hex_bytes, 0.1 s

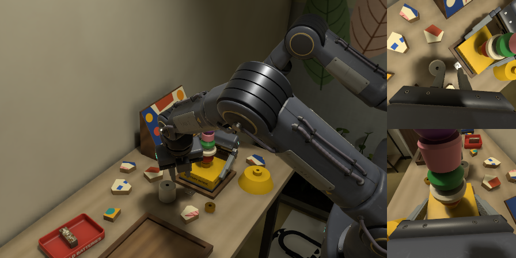R 63 727 936, -43 56 -71, -85 0 53, 104. L -7 684 853, 4 94 34, 96 -13 25, 29. Base. Camera 1566, 2 54 84, 100 -4 0

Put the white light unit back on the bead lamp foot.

80080080080080080025C8087D180184A79775AA34800800800
